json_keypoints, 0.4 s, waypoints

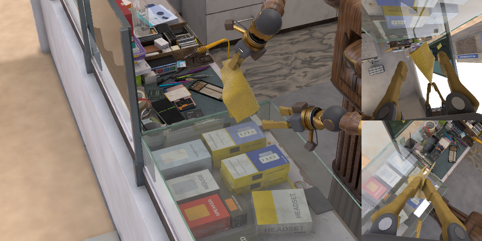R 549 -46 407, 25 -48 -84, -88 -47 0, 2. L 477 90 277, 42 -80 -42, 89 46 0, 70. Camera 1174 1350 1365, -24 -76 -61, -94 34 -5
{"right": {"points": [518.5, 12.0, 507.1, 558.6, -40.9, 406.5, 538.8, -51.3, 406.6]}, "left": {"points": [426.3, 186.9, 327.6, 516.6, 111.2, 277.0, 436.4, 69.4, 277.2]}}

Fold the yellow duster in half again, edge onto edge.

{"right": {"points": [523.0, 11.2, 508.6, 553.4, -44.9, 406.5, 534.6, -51.8, 406.6]}, "left": {"points": [426.5, 186.8, 327.9, 517.0, 111.4, 277.3, 436.8, 69.5, 277.3]}}
